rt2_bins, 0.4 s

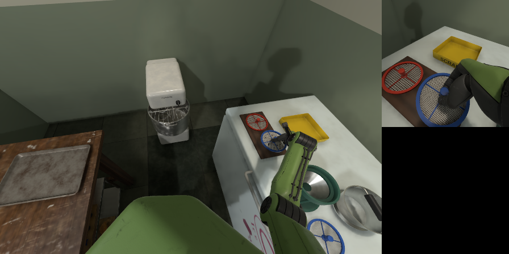R 676 -88 75, 8 43 -90, 88 -46 -14, 6, tips 15 30 124, 16 57 126, 6 45 63, -10 43 56. Base. Camera 108 43 735, 45 34 -83, 60 -80 0

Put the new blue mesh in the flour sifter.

0 95 86 191 128 127 99 255 128 128 128 128 128 128 128 128 128 128 128 128 128 128 128
